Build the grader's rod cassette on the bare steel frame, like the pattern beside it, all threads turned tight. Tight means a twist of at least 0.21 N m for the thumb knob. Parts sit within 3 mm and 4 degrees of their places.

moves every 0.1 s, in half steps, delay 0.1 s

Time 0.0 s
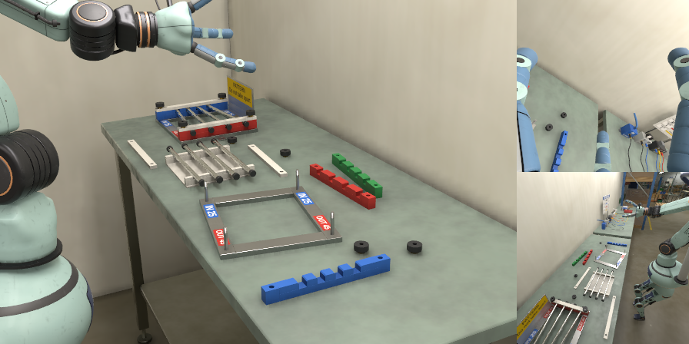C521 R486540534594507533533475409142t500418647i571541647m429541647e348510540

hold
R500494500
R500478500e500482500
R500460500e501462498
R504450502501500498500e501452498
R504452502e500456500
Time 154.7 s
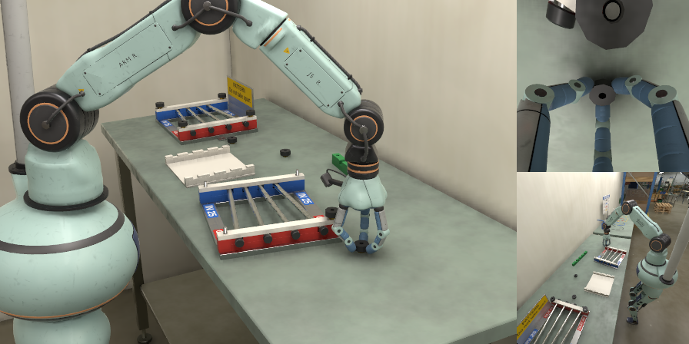C521 R542647531500600500597500526023t500480646i516510646m483510646e475529540

R475430500499476496500
R451428500496454492500
R430442500493432489500
R415458501490416486500
R409466501487408487500
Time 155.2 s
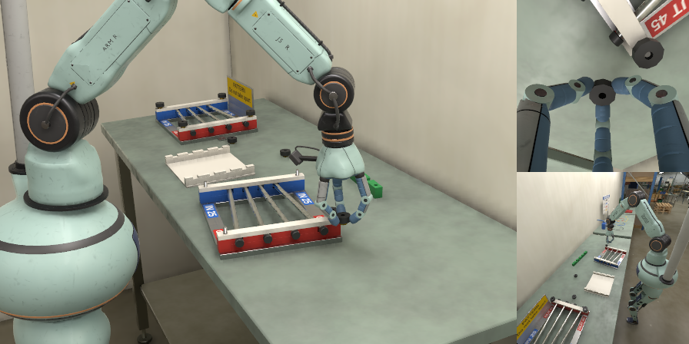C521 R530630531508600498578495562023t500480646i516510646m483510646e462513542

R407466500484406490500
R407470500484406497500
R406474502484406503500
R406480504485404508500
R404482503485402512500
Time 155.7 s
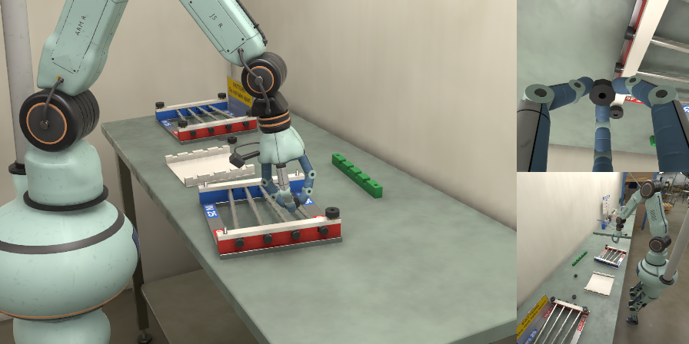C521 R505622531517599497501503600023t500480646i516510646m483510646e440497545

R406486504490404518500
R408488505493404521500
R414492505496410520500
R422500505499418516500
R448518504500446513500
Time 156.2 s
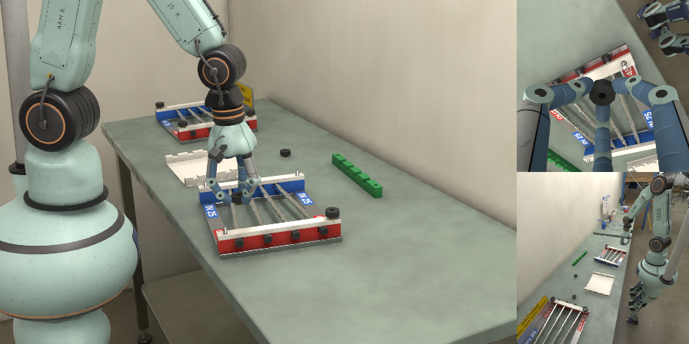C521 R479619532505600499424504565023t500480646i516510646m483510646e423490547

R476532502501472509500
R494526500
hold
hold
Rt500510496i489491494m511493494
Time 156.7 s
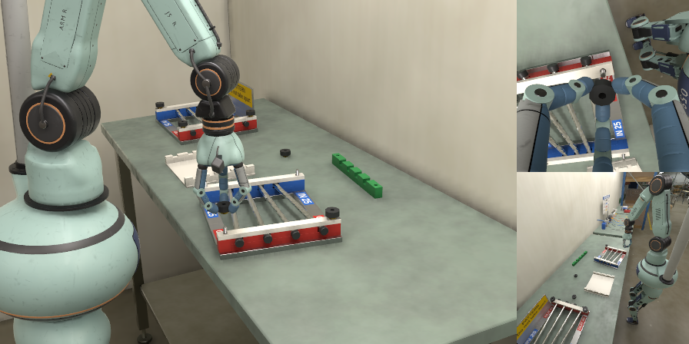C521 R474624533500600500413500549023t500480646i516510646m483510646e425491546

R500504500
R500522500
R500540500
R500542500
R500532500
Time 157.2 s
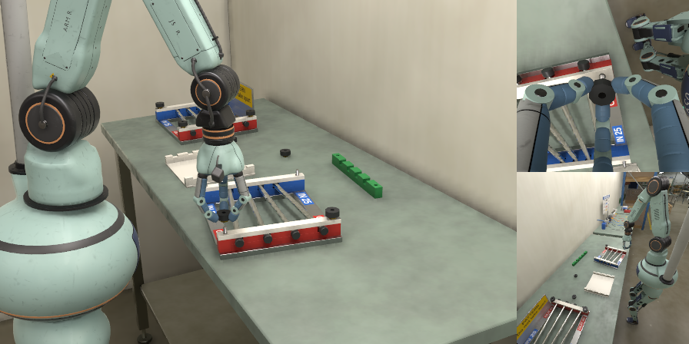C521 R474630533499600500413499549023t500480646i517509646m483510645e430493545

R500516500
Ri489492494m510494495
hold
hold
R501506498
R501512498500508500500
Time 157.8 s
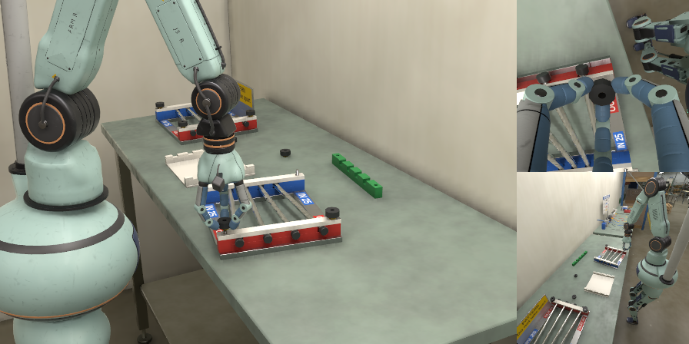C521 R474633533500600500413500549023t500480646i517509646m483510645e434494544

R500508500500550500500
R500502500500596500500
R501502498500618500500m511492494
R501502498500618500500
R501500498500620500500
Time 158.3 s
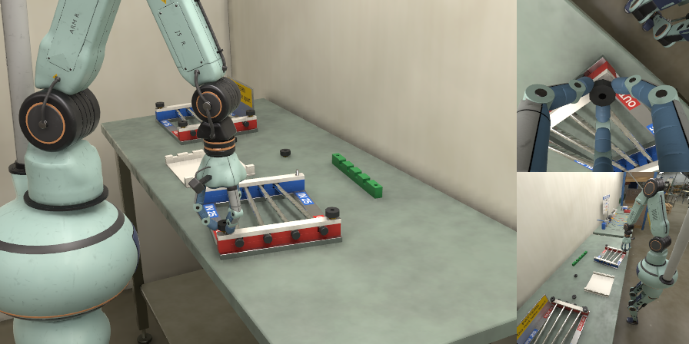C521 R474634533499600500454499589023t500480646i516510646m482510646e435495544

R501500498500622500500
R501502498500620500500
R498500499500620500500
R498500499500620500500
R500502500500620500500
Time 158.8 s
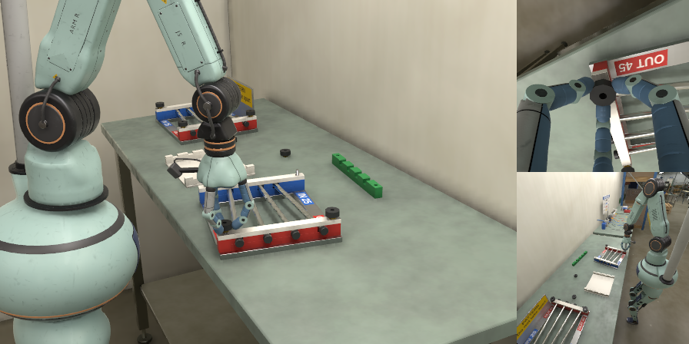C521 R474634533500600500560500580023t500481646i517510646m483511645e435495544

R500500500500620500500
R498500499501620498500
R498500499501620498500
R500500500500620500500
R500500500500620500500
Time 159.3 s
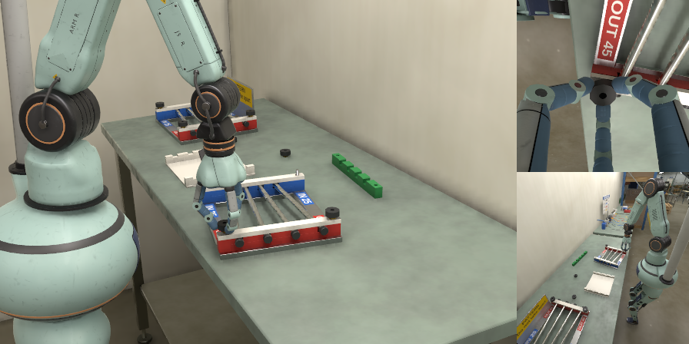C521 R474634533500600500598500480023t500480646i517510646m483510645e435495544

R500500500500620500500
R500500500500620500500m510491495
R500500500501620498500
R500500500501620498500
R499500502500620500500
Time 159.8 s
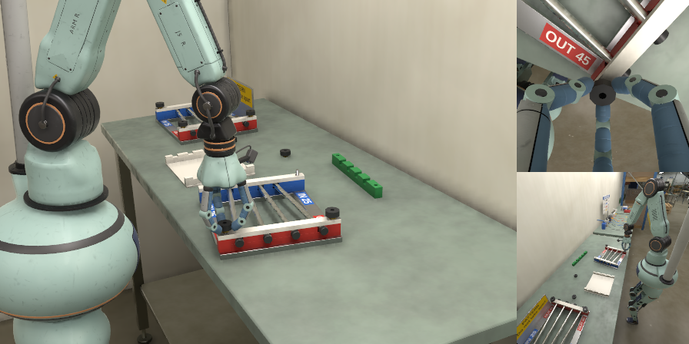C521 R474634533500600500525500403023t500480646i517510646m483510646e435495544

R499500502500622500500
R500500500500620500500
R500500500500620500500m509492495
R502500501501620498500
R502500501501620498500
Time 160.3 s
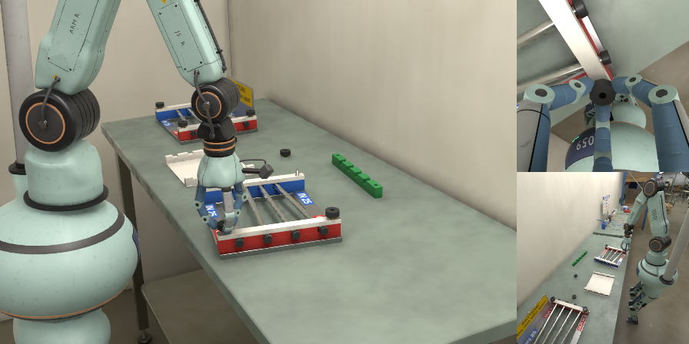C521 R474634533500600500423500436023t500480646i517510646m483510646e435495544

R500500500500612500500
R500500500500570500500
R502500501500524500500t500509496i490493495
hold
hold
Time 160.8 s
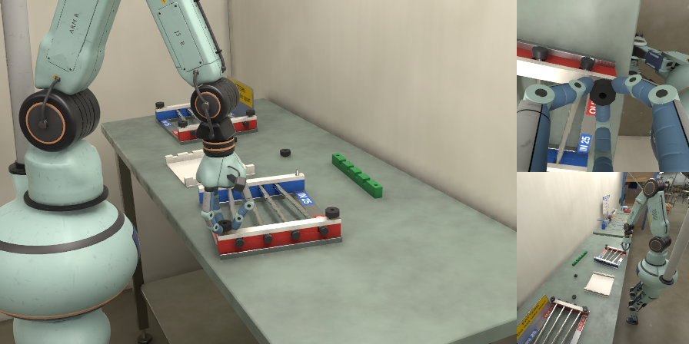C521 R474634533500600500400500507024t500480646i517510646m483510646e435495544

R500500500500502500500t500507497i492494496m507494497
R500500500500494500500t500502499i497498499m502498499
R500500500500452500500t500499500i501501500m499501500
R500500500500406500500t500497500i503501500m497502500
R500500500499384502500t500496500i504501500m496502500
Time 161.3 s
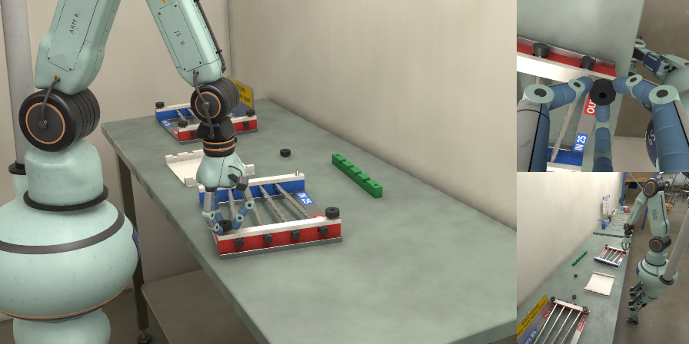C521 R474634533500600500400500493026t500479646i517511646m482510646e435495544

R500500500497380501500m497502500
R502500501500380500500t500498500i502501500m499501500
R500500500500382500500t500498500i502501500m499501500
R500500500500382500500i502501500
R500500500500380500500
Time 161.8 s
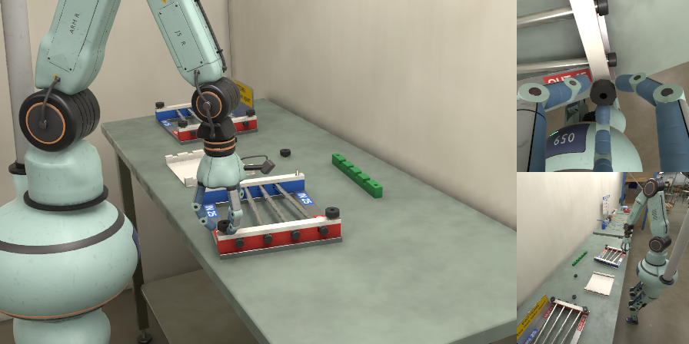C521 R474634533500600500461500408034t500475646i521512646m478512646e435495544

R500500500500380500500
R500500500500380500500
R500500500499382502500m499500500
R500500500497382501500m499500501
R500500500500380500500
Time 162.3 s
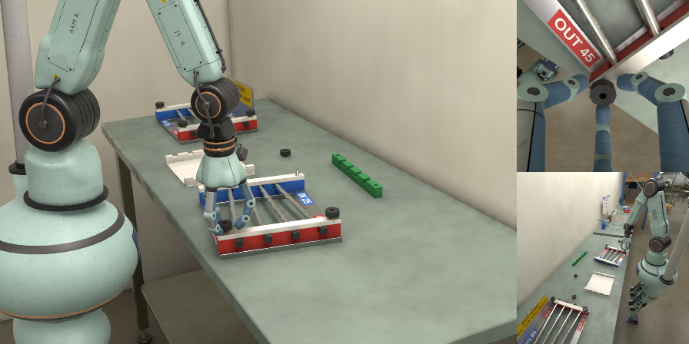C521 R474634533500600500566500425036t500474646i523513646m478513646e435495544

R500498500500380500500
R500500500500382500500
R500500500500380500500
R500500500499380502500
R500500500497380501500
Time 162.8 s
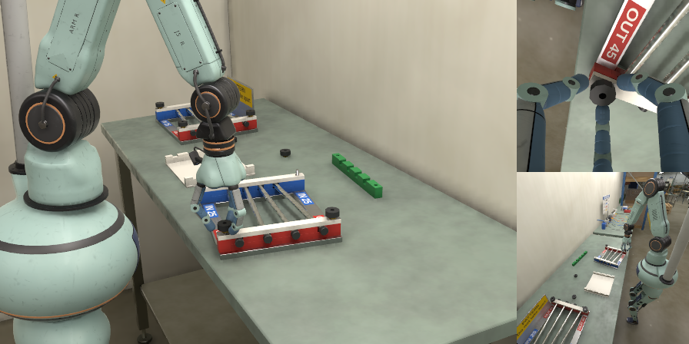C521 R474634533500600500596500526037t500474646i523513646m477513647e435495544

R500500500498380499500
R500500500500382500500
R500500500500382500500
R500500500500380500500
R500498500497380501500
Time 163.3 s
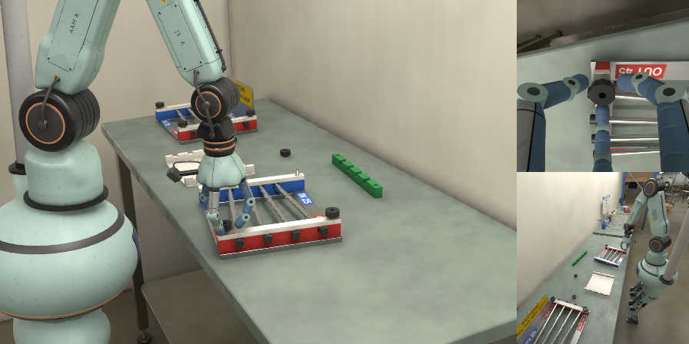C521 R474634533500600500518500598037t500474646i523513646m477513647e435495544

R500500500497382501500t500505500i496498500m505497500
R500500500500380500500
R500500500500388500500t500505500i496498500m505497499
R500500500500430500500t500501500
R500500500500480500500t500505498i494496497m508496497
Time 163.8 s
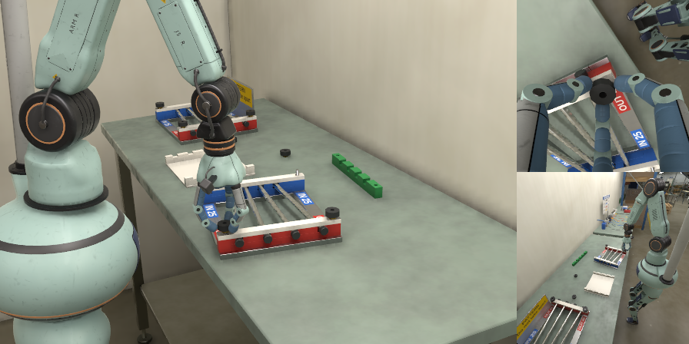C521 R474634533500600500421500561028t500478646i520511646m481510647e435495544

R500500500500544500500t500508497i489493495m512494495
R500500500500594500500t500507497i492494496m509495496
R500500500500616500500t500507497i491495496m508494496
R500500500500620500500t500508496i490495495m509493495
R500500500501620498500t500509496i489494494m510492494
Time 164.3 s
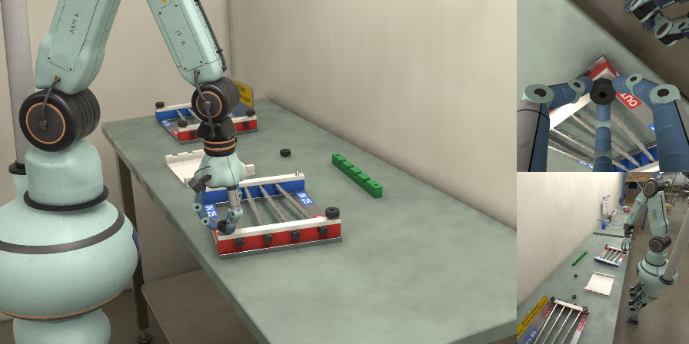C521 R474634533500600500456500590024t500480646i518510646m484510646e435495544

R498500499501622498500i488494494m511492494
R498498499502620501500
R498498499502620501500i489494495
R498500499500622500500m511492494
R498498499500620500500
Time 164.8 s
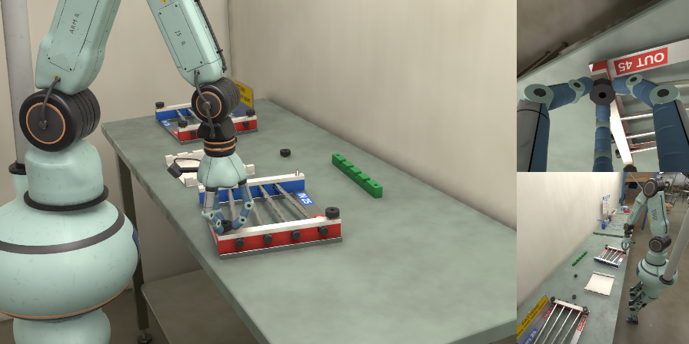C521 R474634533500600500562500578023t500480646i517510645m483510646e435495544

R500498500500620500500
R499500502501620498500
R497498501501620498500
R497498501503620499500
R499500502502620501500t500509496m510491494
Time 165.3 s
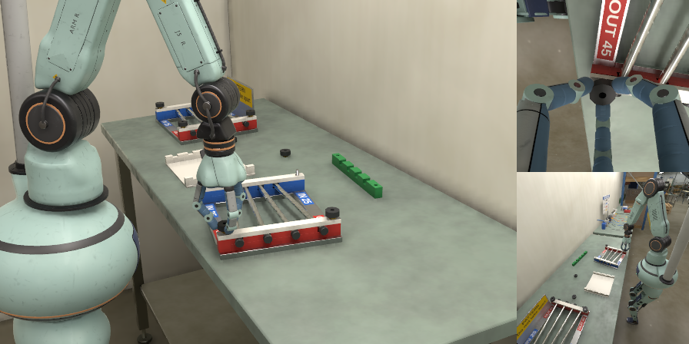C521 R474634533500600500597500477023t500480646i517510646m483510646e435495544

R499500502500620500500
R499498502500620500500
R499498502501620498500
R500500500501620498500
R500498500501620498500
